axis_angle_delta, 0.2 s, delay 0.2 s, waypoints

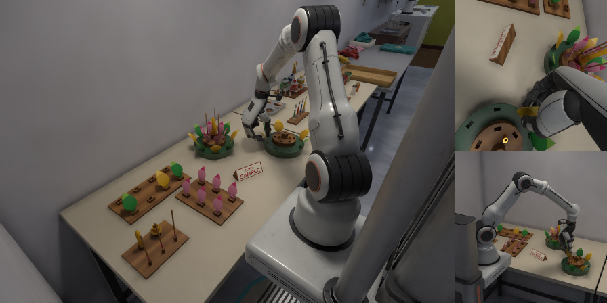R 493 -378 78, -24 -41 -88, 52 71 -48, 14, tips 21 48 176, 34 84 177, 9 84 177, -14 58 92, -31 55 84. Base. Camera -41 508 698, 53 -62 -57, -76 -65 -1

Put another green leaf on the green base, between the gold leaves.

position: 0.3 0.2 0.6; gripper: 1.4; thumb: 0.0 0.0 0.0; index: 0.0 0.0 0.0; middle: 0.0 0.0 0.0; ring: 0.0 0.0 0.1; little: 0.1 0.1 -0.1
base: 0.0 0.0 0.0
